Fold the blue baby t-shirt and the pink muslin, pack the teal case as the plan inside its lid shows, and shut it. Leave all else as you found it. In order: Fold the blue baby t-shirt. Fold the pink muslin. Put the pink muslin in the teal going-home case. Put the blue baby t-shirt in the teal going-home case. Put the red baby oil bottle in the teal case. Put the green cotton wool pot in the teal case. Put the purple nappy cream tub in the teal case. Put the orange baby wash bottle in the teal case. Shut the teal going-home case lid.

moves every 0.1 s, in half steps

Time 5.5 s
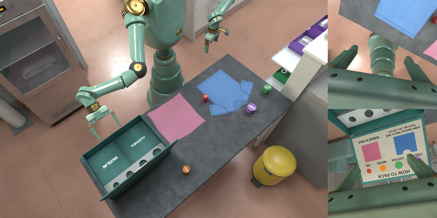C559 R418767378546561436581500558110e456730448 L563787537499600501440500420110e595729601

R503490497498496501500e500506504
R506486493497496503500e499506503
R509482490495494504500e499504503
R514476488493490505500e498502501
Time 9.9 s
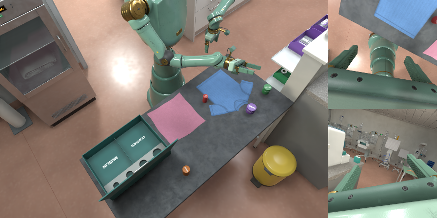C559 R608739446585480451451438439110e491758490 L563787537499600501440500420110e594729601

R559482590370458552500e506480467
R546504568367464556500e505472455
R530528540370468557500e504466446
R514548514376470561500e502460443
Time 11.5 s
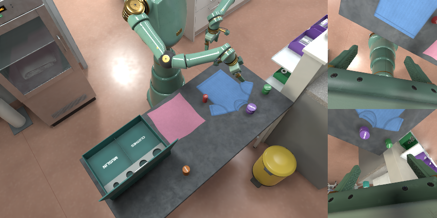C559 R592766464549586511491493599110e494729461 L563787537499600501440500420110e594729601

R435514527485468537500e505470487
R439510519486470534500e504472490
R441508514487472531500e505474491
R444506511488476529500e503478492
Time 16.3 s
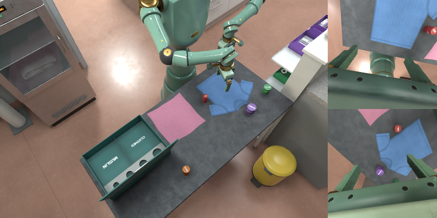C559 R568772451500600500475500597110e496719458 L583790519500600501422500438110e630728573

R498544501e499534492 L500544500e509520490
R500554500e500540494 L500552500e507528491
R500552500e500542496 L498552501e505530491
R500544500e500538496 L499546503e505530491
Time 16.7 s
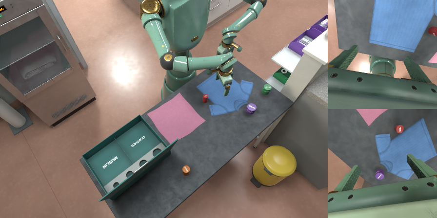C559 R568783451500600500475500597110e496727457 L583801519500600501422500438110e632734571

R498540501e500536494 L500540500e506530493
R498540501e500536494 L501538502e506530493
R500536500e501534493 L500536500e506528493
R500536500e501534493 L498538501e505530491
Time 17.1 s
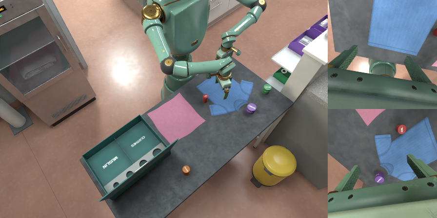C559 R568791451500600500475500597110e496735455 L583809519500600501422500438110e633740569

R498540501e501536493 L498540501e505532491
R498536501e501536491 L500534500e507528491
R501540502e501538491 L500538500e507530491
R501542502e501538491 L501542502e507532491
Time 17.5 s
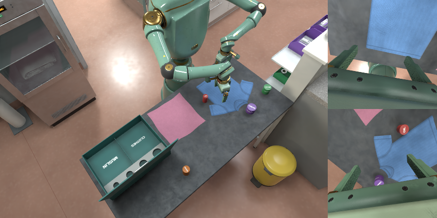C559 R568800451500600500475500597110e496742454 L583818519500600501422500438110e634747567

R498542501e501536491 L499542503e506532489
R498534501e500532489 L498536501e508526488
R498524501e499526487 L499526498e509518485
R500512500e501514491 L500514500e506504489
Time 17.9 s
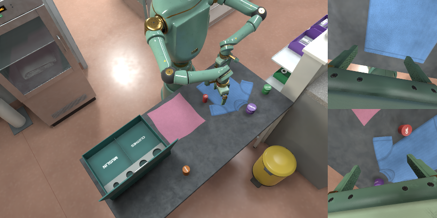C559 R568807451500600500475500597110e496749451 L583825519500600501422500438110e636752565

R500502500e501500497 Le504494494
hold
L499500503
hold
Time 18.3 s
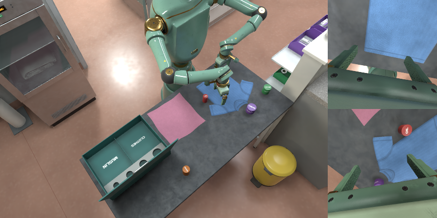C559 R568806451500600500475500597110e496749451 L583825519500600501422500438110e636751564

R500502500500500500497 L500500500500500500497
R497502503500498500500 L501502502500504500500
R493506509500496500492 L502502504500512500494
R488512514500494500500 L503504507500520500500
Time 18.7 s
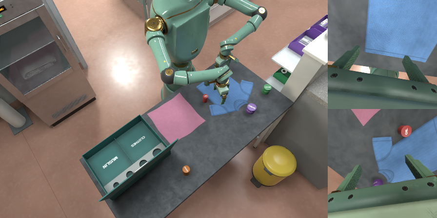C559 R567807452500600500473500596102e495750451 L583825520500600501418500442101e636752564

R485518517500492500494 L504506509500526500494
R482520520500490500500 L503510512500532500500
R481520523500490500494 L503510512500534500494
R481520523500490500500 L505508511500534500500
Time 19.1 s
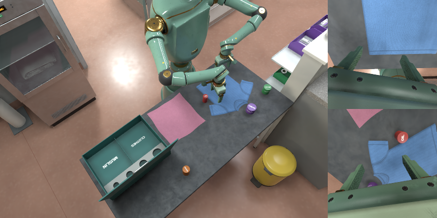C559 R563812456500600500467500594090e492752451 L584827522500600501407500462089e637753566

R482520520500490500495 L504508509500532500494
R482520520500490500500 L504508509500532500500
R483520522500490500494 L503508512499532498494
R481520523501490502500 L503508512499532498500
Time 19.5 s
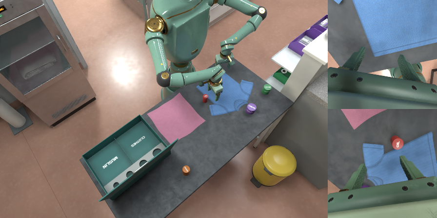C559 R560816461500600500460500592079e489755451 L585829524500600500401500485077e638754569

R481520521500490500495 L505508511500532500494
R481520521500490500500 L505508511500534500500
R482520520500490500494 L504508509500532500493
R482520520500488500500 L505508511500532500500
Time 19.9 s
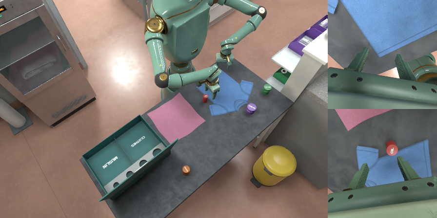C559 R556820465500600500453500588068e486758451 L586831526500600500400500509064e638756571

R481520523502488499494 L505508511500532500494
R482520520500490500500 L503508512500532500500
R485522517501490502500 L505508511500532500494
R488524514501492502500 L505508511500532500500
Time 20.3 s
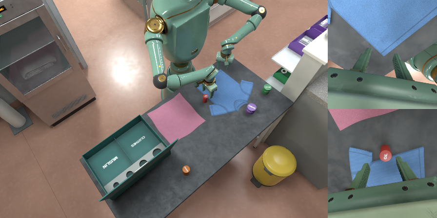C559 R553825469500600500446500584062e483761452 L587832528500600500406499533052e639757573

R490526513500494500500 L504510509500534500494
R493528509 L504510509499532498500
R494530507 L505508511499532498494
R497532503 L503508512500532500500
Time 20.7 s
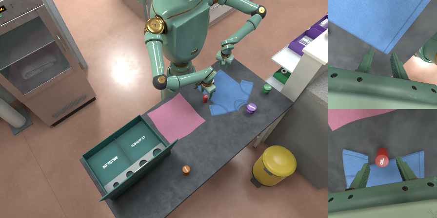C559 R551831470500600500445500583062e482764453 L588834530500600500416500555040e639758575

R499532503 L505508511500532500494
R499532503 L505508511500534500500
R500532500 L505508511500534500497
R500528500 L504506509500528500500
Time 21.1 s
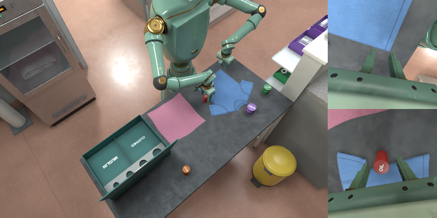C559 R551838471500600500445500583062e482768455 L589836532500600500432500573031e640759578

R500522500 L503504507500520500500
R500512500 L500502504500512500500
L499502503
R498500501
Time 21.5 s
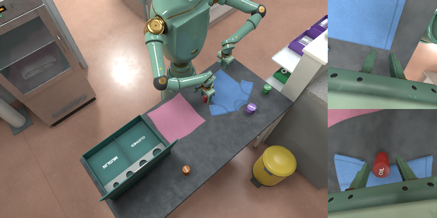C559 R551841470500600500445500583062e483770456 L589837533500600500438500578031e640759579

R498500501
hold
hold
R500498500500500500460
R500498500500500500460
